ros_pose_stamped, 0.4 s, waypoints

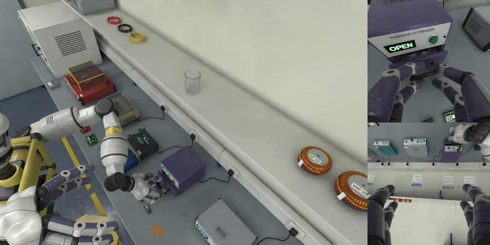R 540 -363 683, 84 23 -50, -31 95 -8, 202, tips 29 -117 235, 29 116 235, -29 116 235, -29 -116 235. L 754 -68 62, 67 7 -74, 10 -100 -1, 20, tips 29 23 235, 29 -23 235, -29 -22 234, -29 23 234. Camera 733 -703 1350, 18 66 -73, 97 -26 0
right_pose: {position: {x: 0.5396, y: -0.3627, z: 0.6830}, orientation: {x: -0.154, y: 0.851, z: 0.045, w: 0.500}}
right_gripper: {position: 0.2017}
right_thumb: {thumb_x: 0.0295, thumb_y: -0.1166, thumb_z: 0.2346}
right_index: {index_x: 0.0295, index_y: 0.1164, index_z: 0.2347}
right_middle: {middle_x: -0.0295, middle_y: 0.1164, middle_z: 0.2347}
right_ring: {ring_x: -0.0295, ring_y: -0.1164, ring_z: 0.2347}
left_pose: {position: {x: 0.7536, y: -0.0679, z: 0.0617}, orientation: {x: -0.931, y: -0.045, z: -0.362, w: 0.021}}
left_gripper: {position: 0.0200}
left_thumb: {thumb_x: 0.0295, thumb_y: 0.0229, thumb_z: 0.2349}
left_index: {index_x: 0.0295, index_y: -0.0227, index_z: 0.2346}
left_middle: {middle_x: -0.0295, middle_y: -0.0217, middle_z: 0.2343}
left_ring: {ring_x: -0.0295, ring_y: 0.0227, ring_z: 0.2343}

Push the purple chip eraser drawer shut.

right_pose: {position: {x: 0.5395, y: -0.3628, z: 0.6830}, orientation: {x: -0.154, y: 0.851, z: 0.045, w: 0.499}}
left_pose: {position: {x: 0.7582, y: -0.0657, z: 0.0626}, orientation: {x: -0.930, y: -0.043, z: -0.366, w: 0.019}}
left_gripper: {position: 0.0205}
left_thumb: {thumb_x: 0.0295, thumb_y: 0.0231, thumb_z: 0.2350}
left_index: {index_x: 0.0295, index_y: -0.0232, index_z: 0.2349}
left_middle: {middle_x: -0.0295, middle_y: -0.0250, middle_z: 0.2355}
left_ring: {ring_x: -0.0295, ring_y: 0.0231, ring_z: 0.2344}
